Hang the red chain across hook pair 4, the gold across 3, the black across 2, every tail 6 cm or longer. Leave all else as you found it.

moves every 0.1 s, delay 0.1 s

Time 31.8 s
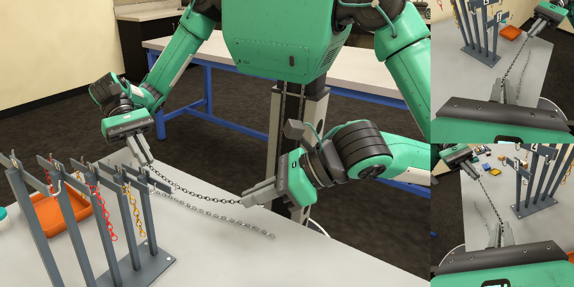C529 R462592400550556434420500440007e439601521 L512592365421558518522500598007e636594392

R489454494499502499500 L484454488500503502500
R484456487e486485472 L481456484
R479461480499502499500e488483467 L478461479500502501500
R476466475e488481466 L476465475500502501500
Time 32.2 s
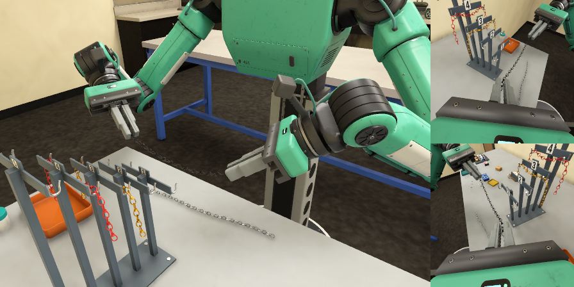C529 R456573396548555432418500442007e432595513 L505573359420557520525500597007e625588380

R475471473499502500500e490480468 L475471473500502502500
R476476473499502500500e492482470 L476476473500502502500
R479482476499502500500e495484474 L479482476
R482487480499502500500e497487479 L482486479500501501500
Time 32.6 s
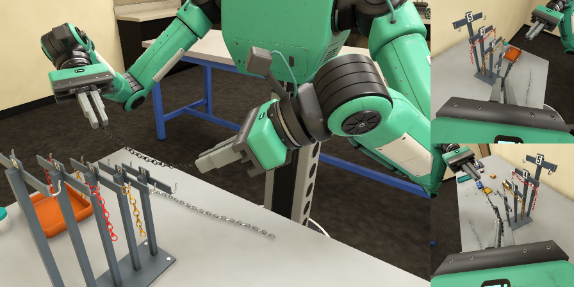C529 R445561384547554430417500444007e428587499 L494561347420555524529500596007e609582370

R486492484e498490484 L486492484
R489497488e499493487 L490497488
R494499493500501500500 L495499493500500500500
hold
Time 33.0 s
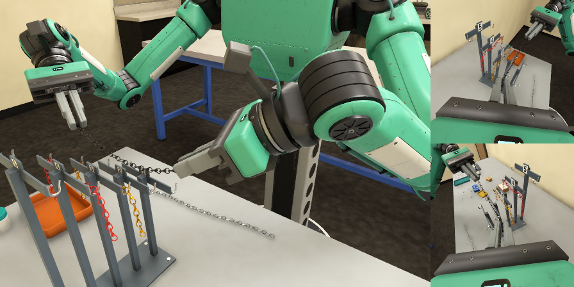C529 R439559377546554429416500445007e426582492 L488559340420555525529500596007e601578366

hold
L501498502
hold
L500499501
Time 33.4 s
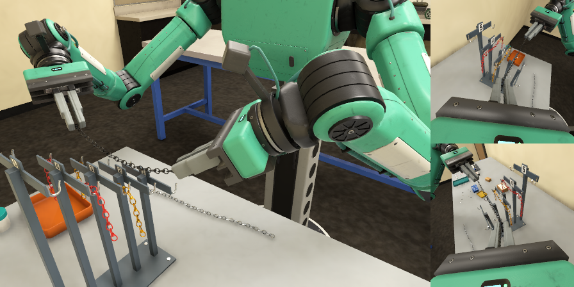C529 R439559377545554429416500446007e426582492 L488559340420555525530500596007e600578366

hold
R501503501 L500503501
R501508501 L500508501
R501513501 L500514501
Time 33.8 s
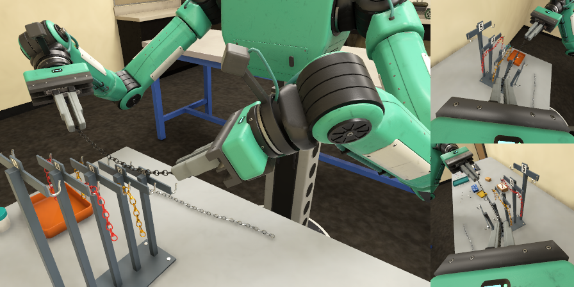C529 R439560377545554429416500446007e427582492 L488560339420555525530500596007e600578366

R500516502 L500517501500500501500
R500518502499500500500 L501518501
R501518501 L501518501
R501518501 L500518501
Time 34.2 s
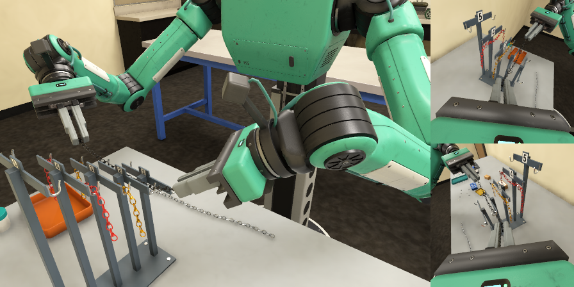C529 R439568377546553429416500446007e428585495 L488568339420554525530500596007e602581368

R501519501 L500519502500500501500e498510508
R503522499 L498522503
R507526497499500499500 L495526505500500501500
R511526493e515513498 L490527509
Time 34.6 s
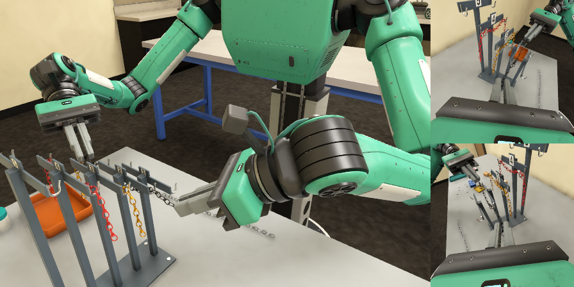C529 R440577377546553429416500446007e430589497 L487577340419553525530500595007e603585372

R515525490 L485525513500500501500
R516519490499500500500 L485519512
R514512492 L488513510
R508505495 L492506508
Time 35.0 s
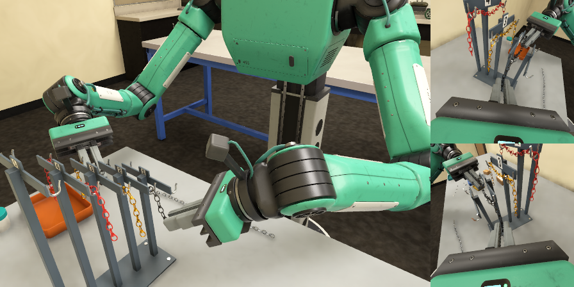C529 R446587372546552428416500446007e436594496 L481587344418552525530500595007e601590376

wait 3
R501499501
hold
hold
R500499501500500500523 L500499501500500501523
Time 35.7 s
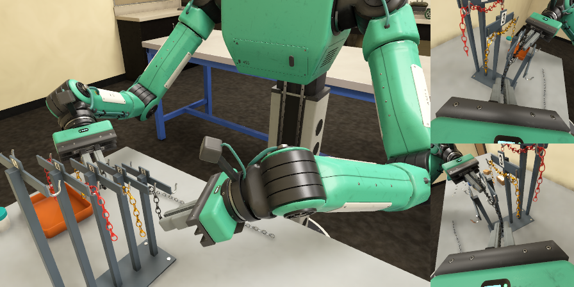C529 R447588371546552428416500446007e437595495 L480588346418552525530500595007e599591377

hold
hold
hold
hold
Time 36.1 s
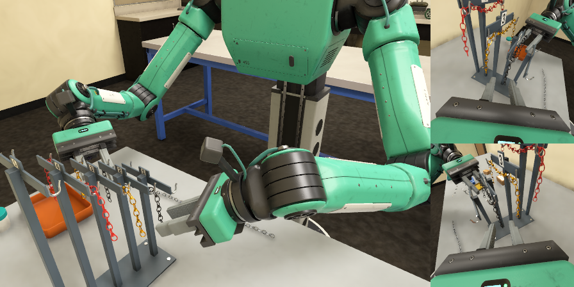C529 R447588371546552428416500446030e437594495 L480588346418551525530500595030e600591377

hold
hold
R498499505 L505499499
R493499512 L513498496
